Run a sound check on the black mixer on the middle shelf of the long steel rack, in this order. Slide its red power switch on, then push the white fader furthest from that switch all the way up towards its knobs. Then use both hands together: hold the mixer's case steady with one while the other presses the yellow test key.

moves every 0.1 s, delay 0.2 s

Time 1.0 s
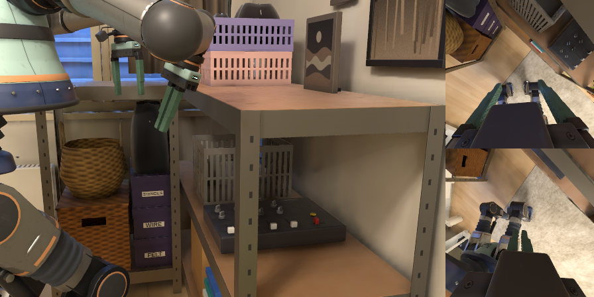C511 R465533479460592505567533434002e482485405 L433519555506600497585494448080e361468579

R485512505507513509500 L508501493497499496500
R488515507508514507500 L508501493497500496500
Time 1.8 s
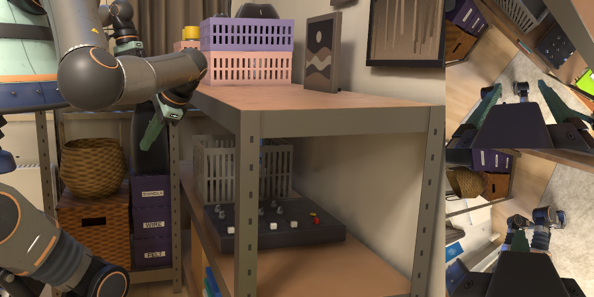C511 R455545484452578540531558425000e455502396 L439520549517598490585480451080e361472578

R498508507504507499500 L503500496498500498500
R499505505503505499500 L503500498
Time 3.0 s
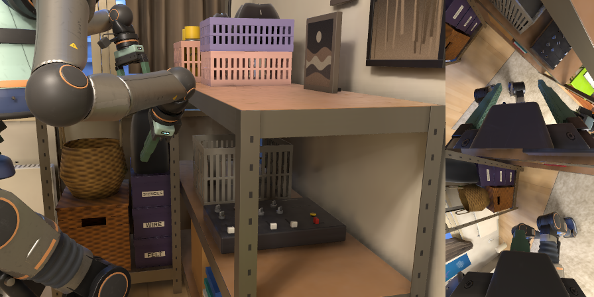C511 R454553488459575551523563426000e444507394 L441523547521597487584475451080e361476578

R500526500e499523501 L500526500e500524499
R500527500e499523501 L500528500e500525499
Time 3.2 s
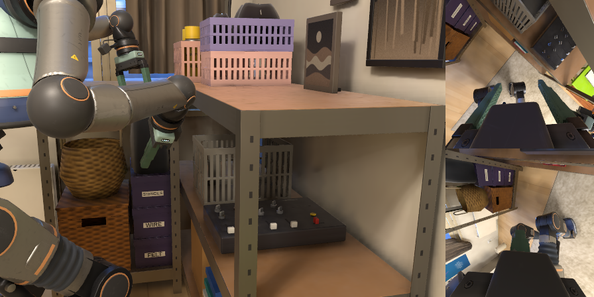C511 R454557488459575551523563426000e445511394 L441528547521597487584475451080e361479578

R500525500e500522501 L500525500e500523500
R500523500e500522500 L500522500e500522500
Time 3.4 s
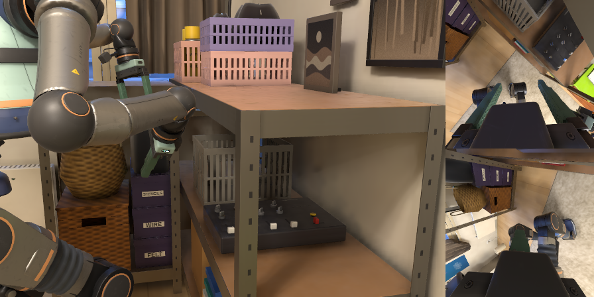C511 R454563488459575551523563426000e444516394 L441534547521597487584475451080e361485578

R500521500e501522500 L500521500e500521500
R500521500e501522500 L500521500e500522500
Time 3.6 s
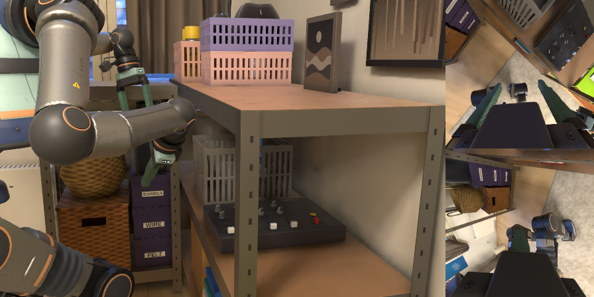C511 R454568488459575551523563426000e444521395 L441539547521597487584475451080e361490578

R500521500e500522500 L500521500e500522500
R500522500e500522501 L500522500e500522500
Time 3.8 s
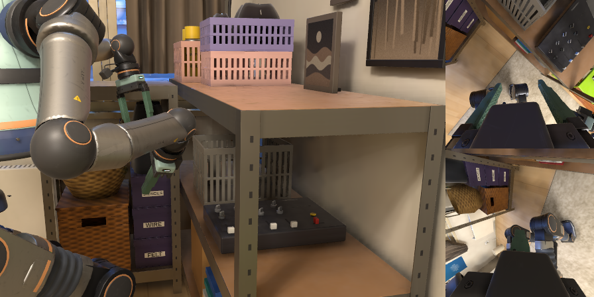C511 R454573488459575551523563426000e444526395 L441544547521597487584475451080e361495578

R500522500e500522501 L500522500e500522500
R500522500e500522500 L500522501e500522500
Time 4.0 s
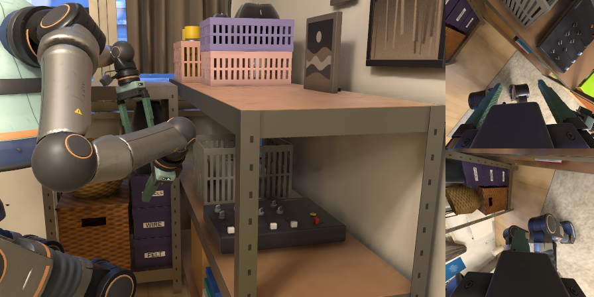C511 R454578488459575551523563426000e444531394 L441549547521597487584475451080e361500578

R500523500e500523500 L500523500e500523500
R500522500e501522500 L500522500e500522500
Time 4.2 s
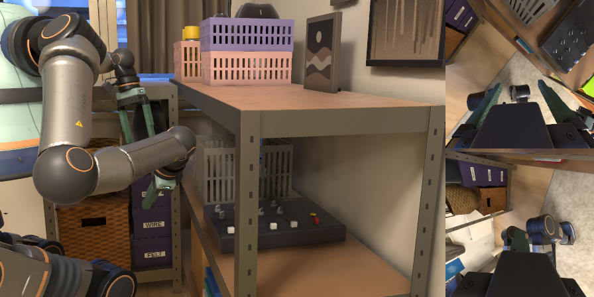C511 R454583488459575551523563426000e444535395 L441553547521597487584475451080e361504578

R500521500e501522500 L500521500e500521500
R500522500e500522500 L500522500e500522500
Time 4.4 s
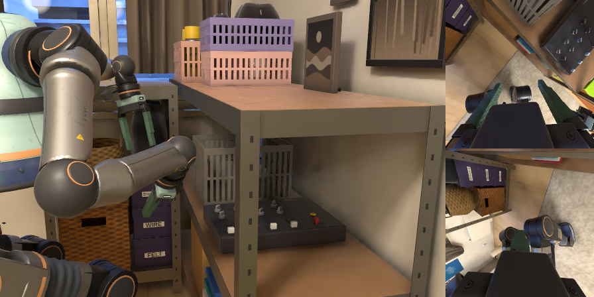C511 R454588488459575551523563426000e444540395 L441558547521597487584475451080e361509578

R500521500e500522500 L500521500e500522500
R500522500e500522501 L500522500e500522500
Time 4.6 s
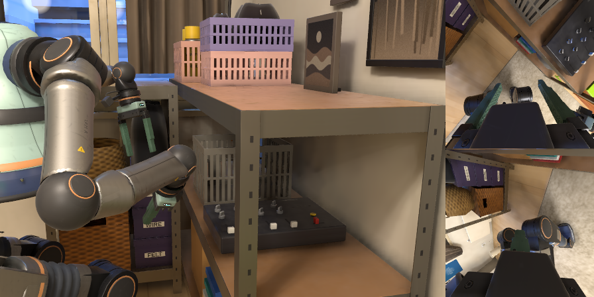C511 R454592488459575551523563426000e444545395 L441563547521597487584475451080e361514578

R500523500e500522501 L500523500e500522500
R500522500e500521500 L500522500e500521500
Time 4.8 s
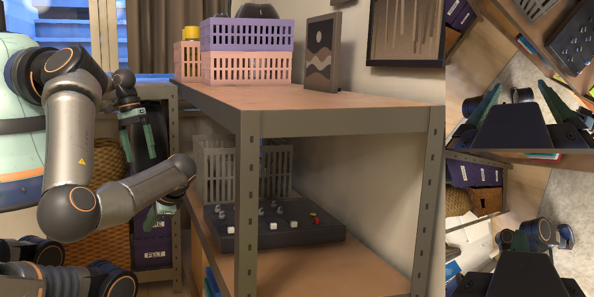C511 R454597488459575551523563426000e444550395 L441568547521597487584475451080e361519578

R500520500e500520500 L500520500e500520500
R500518500e501520500 L500518500e501519500
